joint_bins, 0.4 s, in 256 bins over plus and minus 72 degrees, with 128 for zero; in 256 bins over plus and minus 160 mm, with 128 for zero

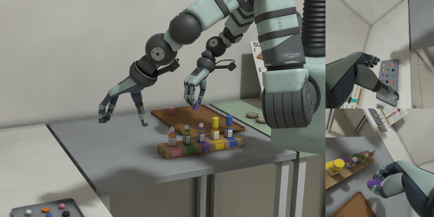R joints 143 14 -34 107 -54 -25 -66, 458 -294 941, 1 -1 -100, 50 86 -1, 13, tips 13 25 104, 21 50 105, 5 51 105, -8 36 47. L joints 170 -13 -36 129 -34 -11 -11, 433 288 1053, 0 0 -100, -100 0 0, 81, tips 13 10 103, 18 -89 104, 3 -89 105, -11 -90 102. Torso joints 681. Base. Camera -109 1373 1444, 36 -89 -29, -92 -38 0

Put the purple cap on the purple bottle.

131 115 133 147 126 133 114 0 128 128 128 128 128 128 128 128 128 128 128 128 128 128 128 128 128 128 128 255 128 128 128 128 128 128 128 128 128 128 128 128 128 128 128 128
